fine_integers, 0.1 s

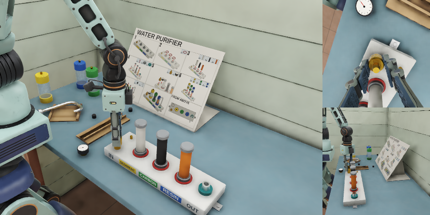R 246 -229 919, 0 0 -100, 77 64 0, 30. Base. Camera -239 -770 1471, 68 52 -52, 63 -78 4
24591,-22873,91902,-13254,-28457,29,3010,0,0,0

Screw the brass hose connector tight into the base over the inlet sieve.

24522,-22801,91602,-16037,-26985,25,2010,0,1,0
